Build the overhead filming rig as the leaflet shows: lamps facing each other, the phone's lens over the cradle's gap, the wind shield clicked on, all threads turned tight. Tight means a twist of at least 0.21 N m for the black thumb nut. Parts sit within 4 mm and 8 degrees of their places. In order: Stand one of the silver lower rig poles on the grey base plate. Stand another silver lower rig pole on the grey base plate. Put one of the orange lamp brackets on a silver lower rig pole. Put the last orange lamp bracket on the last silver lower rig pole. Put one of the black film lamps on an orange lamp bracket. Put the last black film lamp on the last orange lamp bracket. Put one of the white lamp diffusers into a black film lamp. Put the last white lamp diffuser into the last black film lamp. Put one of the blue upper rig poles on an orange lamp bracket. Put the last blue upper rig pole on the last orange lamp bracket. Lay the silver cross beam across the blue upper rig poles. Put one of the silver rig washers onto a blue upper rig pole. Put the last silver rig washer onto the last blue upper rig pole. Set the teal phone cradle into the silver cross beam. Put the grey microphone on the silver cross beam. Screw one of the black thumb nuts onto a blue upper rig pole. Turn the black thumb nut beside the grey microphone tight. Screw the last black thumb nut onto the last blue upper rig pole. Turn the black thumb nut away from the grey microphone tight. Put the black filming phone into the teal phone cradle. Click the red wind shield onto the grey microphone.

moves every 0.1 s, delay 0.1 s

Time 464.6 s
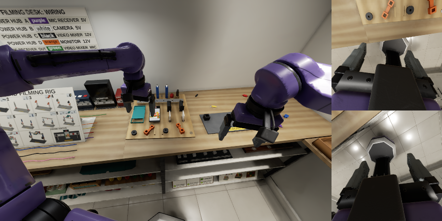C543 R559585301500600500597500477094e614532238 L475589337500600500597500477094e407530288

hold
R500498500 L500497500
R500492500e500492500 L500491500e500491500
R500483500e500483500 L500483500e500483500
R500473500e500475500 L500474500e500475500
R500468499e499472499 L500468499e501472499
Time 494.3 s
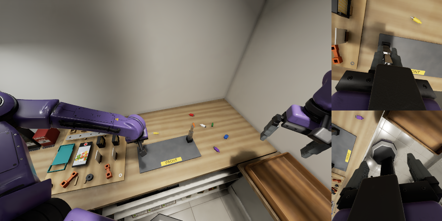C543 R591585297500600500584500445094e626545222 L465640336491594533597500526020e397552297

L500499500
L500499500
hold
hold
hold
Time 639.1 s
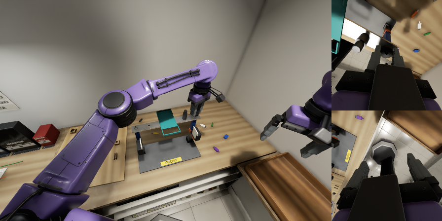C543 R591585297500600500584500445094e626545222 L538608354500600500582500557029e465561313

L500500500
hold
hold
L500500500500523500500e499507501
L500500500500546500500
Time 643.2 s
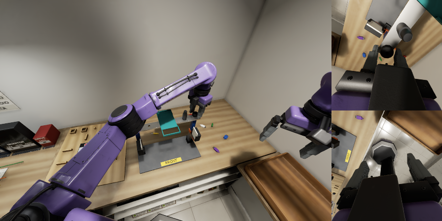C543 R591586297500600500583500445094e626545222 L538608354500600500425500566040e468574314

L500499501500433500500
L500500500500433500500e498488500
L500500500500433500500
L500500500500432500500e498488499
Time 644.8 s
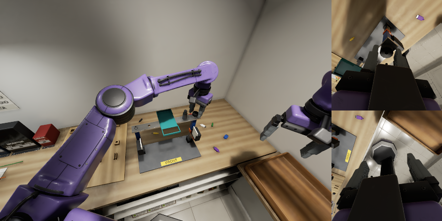C543 R591586297500600500583500445094e626545222 L538608354500600500584500446040e467555311

L500499500500433500500
L500500500500433500500e504488493
L500499500501433499500
L500500499501433500500e503490494
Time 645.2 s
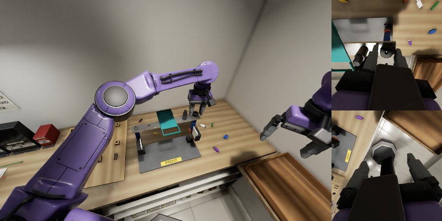C543 R591586297500600500583500445094e626545222 L538608354500600500597500524040e468551308

L499499500500433500500
L500500500500432500500
L500499501500432499500
L500500500500445500500e505493494
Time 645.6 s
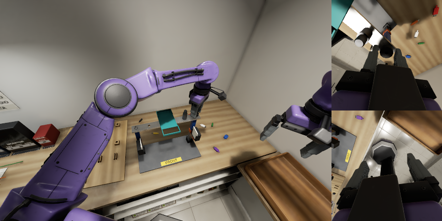C543 R591586297500600500583500445094e626545222 L538608354500600500548500588040e471547305

L499499500500467500500
L500500499500487500500
hold
L500500500
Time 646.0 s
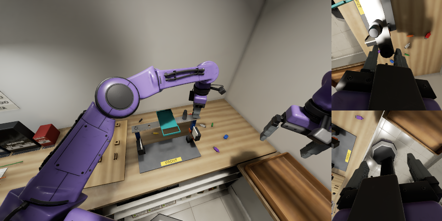C543 R591586297500600500584500445094e626545222 L538608354500600500520500598040e471546305

hold
L500499500500500500460
hold
hold
hold
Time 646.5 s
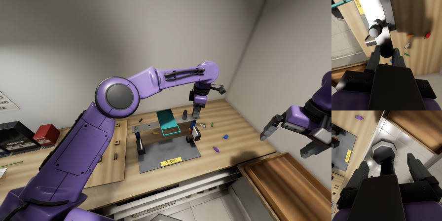C543 R591586297500600500584500445094e626545222 L538608354500600500520500598030e471546305

L500500500500513500500
L500500500500534500500
L500500500500554500500
L499500500500564500500e492511509
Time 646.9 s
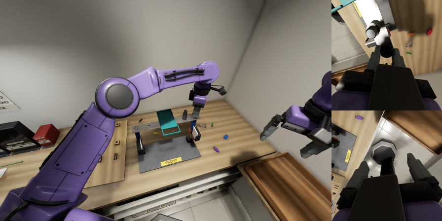C543 R591586297500600500583500445094e626545222 L538608354500600500543500590030e470547306

L499500500500567500500
L499500500500567500500
L500500500500567500500e495513508
L500500500500567500500
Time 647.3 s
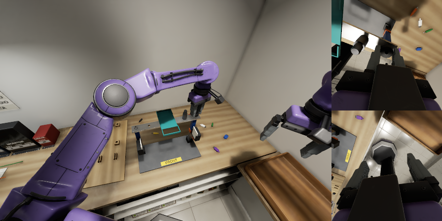C543 R591586297500600500584500445094e626545222 L538608354500600500595500531030e468551309

L500500500500568500500
L500500500500568500500e496514507
L500500500500567500500
L500500500500567500500
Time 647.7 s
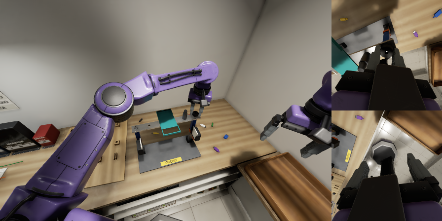C543 R591585297500600500584500445094e626545222 L538608354500600500587500451030e466556311

L500500500500567500500e499515506
L500500500500568500500
L500500500500568500500
L500500500500567500500e500515504
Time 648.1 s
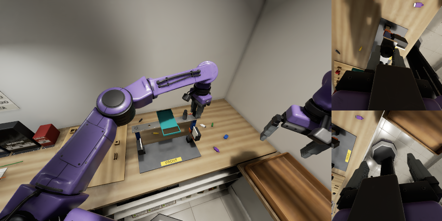C543 R591585297500600500584500445094e626545222 L538608354500600500524500403030e466560313

L500500499500567500500
L500500499500567500500
L500500500500568500500e502513502
L500500499500568500500
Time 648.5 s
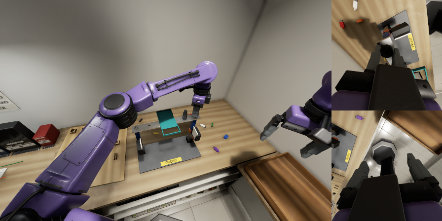C543 R591586297500600500584500445094e626545222 L538608354500600500446500416030e466565314

L500500499500568500500
L500500499500567500500e502514501
L500500499500567500500
L500500500500567500500e504517500
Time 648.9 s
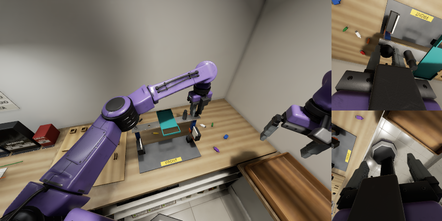C543 R591585297500600500584500445094e626545222 L538608354500600500401500483030e466570314

L500500500500568500500
L500500500500568500500
L500500499500568500500e503512499
L500500499500567500500
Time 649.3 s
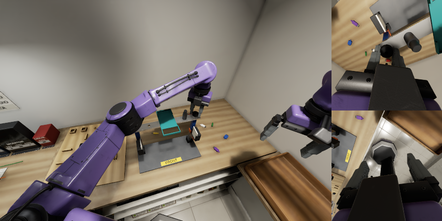C543 R591585297500600500584500445094e626545222 L538608354500600500421500561030e468574314

L500500499500555500500e505513499
L500500500500533500500
hold
hold
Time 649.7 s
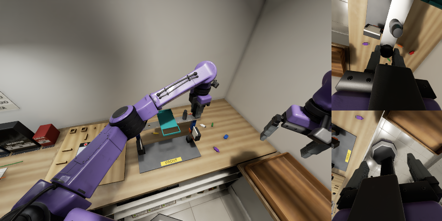C543 R591585297500600500584500445094e626545222 L538608354500600500468500595030e469577313

hold
hold
L500500500500500500510
hold
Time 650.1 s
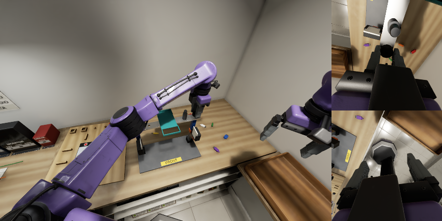C543 R591586297500600500584500445094e626545222 L538608354500600500469500595041e469577314

hold
hold
L499500500500488500500
L499500500500467500500
L500500500500448500500e496490501
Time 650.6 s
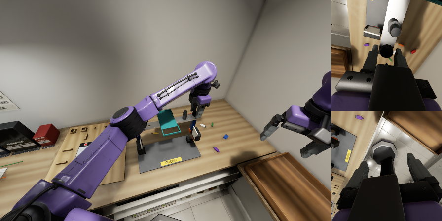C543 R591586297500600500583500445094e626545222 L538608354500600500462500592040e469576314

L500500500500437500500
L500500500500434500500e495490500
L499499500500434500500
L499499500500434500500
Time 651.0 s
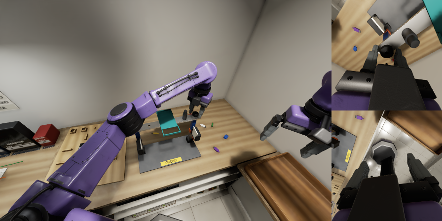C543 R591586297500600500584500445094e626545222 L538608354500600500409500542040e467572314

L500499500500434500500e495488499
L500500500500434500500
L500500500500434500500
L499500500500434500500e497488499
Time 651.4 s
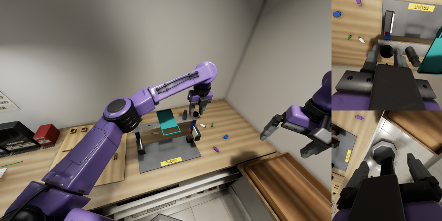C543 R591586297500600500584500445094e626545222 L539608354500600500407500464040e466567314

L499499500500434500500
L500499500500434500500
L500499500500434500500e500488497
L500500500500434500500
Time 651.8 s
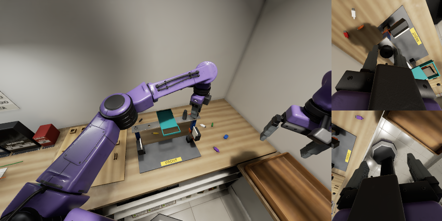C543 R591586297500600500584500445094e626545222 L538608354500600500462500408040e466562313

L500500499500434500500
L500500500500434500500e501488497
L500499500500434500500
L499500500500434500500
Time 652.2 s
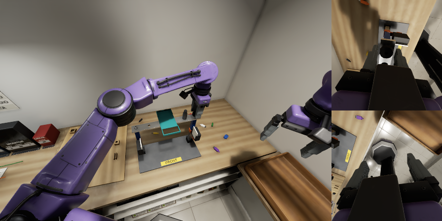C543 R591585297500600500584500445094e626545222 L538608354500600500540500408040e466558312

L499499500500434500500e502488495
L500499500500435500500
L500500500500435500500
L500500500500434500500e504488494
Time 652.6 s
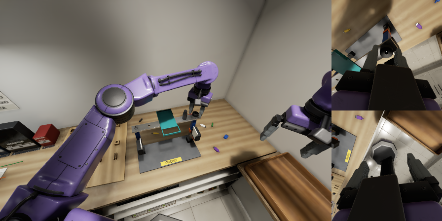C543 R591585297500600500583500445094e626545222 L538608354500600500594500465040e467554310

L499500500500434500500
L500499499500434500500e503490494
L500499500501434499500
L500500500501446500500
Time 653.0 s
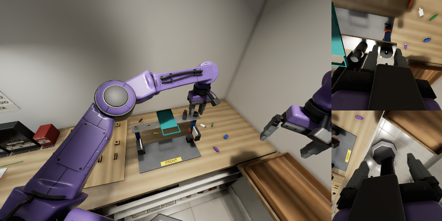C543 R591586297500600500584500445094e626545222 L538608354500600500590501544040e469550308

L499500500500467500500
hold
hold
hold
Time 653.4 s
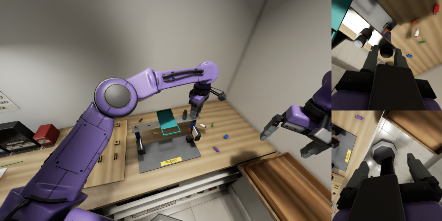C543 R591585297500600500584500445094e626545222 L538608354500600500566500575040e469548307

L500500500500501500460
hold
hold
hold
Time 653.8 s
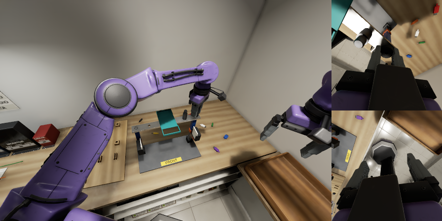C543 R591585297500600500584500445094e626545222 L538608354500600500567500574029e470548307

L500500500500504500500
L500500500500522500500
L500500500500544500500e494509506
L500500500500559500500
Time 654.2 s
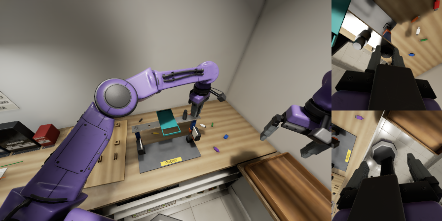C543 R591585297500600500584500445094e626545222 L538608354499600500582500557029e469549307

L500500500500564500500
L500500500500565499500e494512508
L500500500500566499500
L500500500500566500500
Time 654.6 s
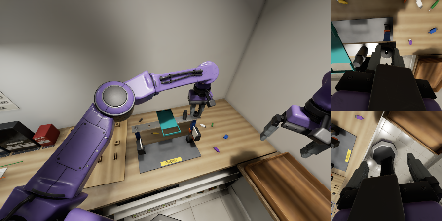C543 R591585297500600500584500445094e626545222 L538608354500600500598500482029e467553310

L500500500500566500500e497514507
L500500500500566500500
L500500500499566500500
L500500500499566500500e498515504
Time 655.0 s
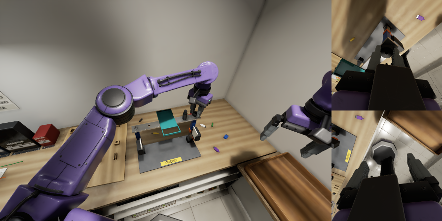C543 R591586297500600500584500445094e626545222 L538608354500600500555500417029e466558312

L500500499500566500500
L500500499500566500500
L500500499500566500500e500514504
L500500500499566500500
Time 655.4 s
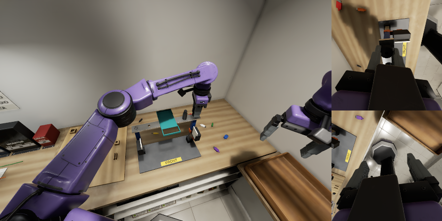C543 R591586297500600500584500445094e626545222 L538608354500600501478500402029e465562313

L500500500499566500500
L500500499500566500500e503514503
L500500499500566500500
L500500499500566500500
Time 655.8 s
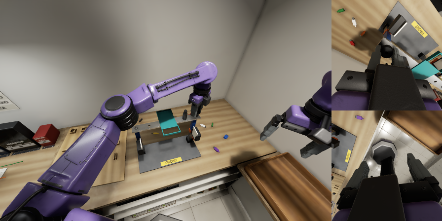C543 R591585297500600500584500445094e626545222 L538608354500600500414500448029e466567314

L500500500500566500500e503514501
L500500499500566500500
L500500500500566500500e504515500
L500500500500566500500
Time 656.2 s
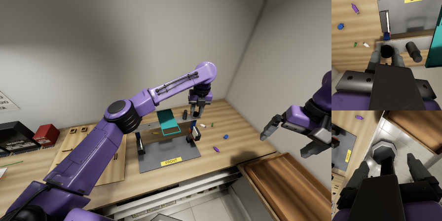C543 R591586297500600500584500445094e626545222 L538608354500600500403500526029e467572314

L500500500500566500500e505514499
L500500499500566500500
L500500500500563500500e506514499
L500500500500544500500
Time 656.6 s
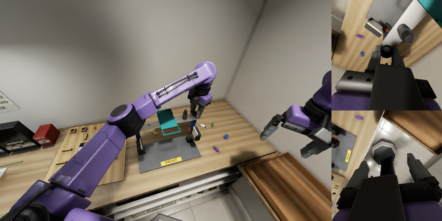C543 R591585297500600500584500445094e626545222 L538608354500600500451500587029e468576314

hold
hold
L500500500501501500500
hold
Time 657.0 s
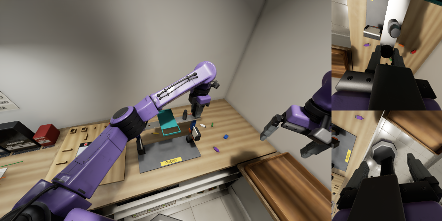C543 R591586297500600500584500445094e626545222 L538609354500600500469500595029e469578314

hold
L500500500500500500511
hold
hold
hold
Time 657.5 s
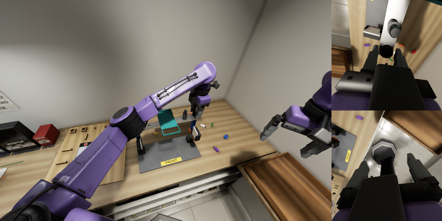C543 R591586297500600500584500445094e626545222 L538609354500600500469500595040e469578314

L500499500500497500500
L500500500500478500500
L500500500500456500500
L499500500501440500500e496489503
L499499500500435500500
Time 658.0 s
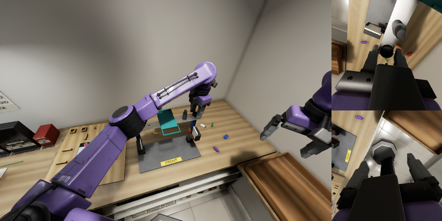C543 R591586297500600500583500445094e626545222 L538609354500600500441500580040e468575314

L499499500500434500500e497488501
L500500500500434500500
L500500500500434500500e498489500
L500499500500434500500
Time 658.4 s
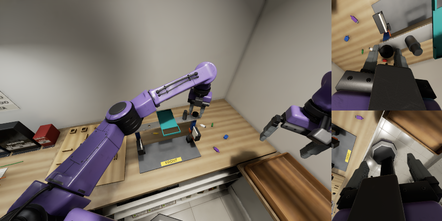C543 R591586297500600500583500445094e626545222 L538609354500600500401500513040e467570314

L499500500500434500500
L499499500500434500500e497488499
L499500500500434500500
L500500499500434500500
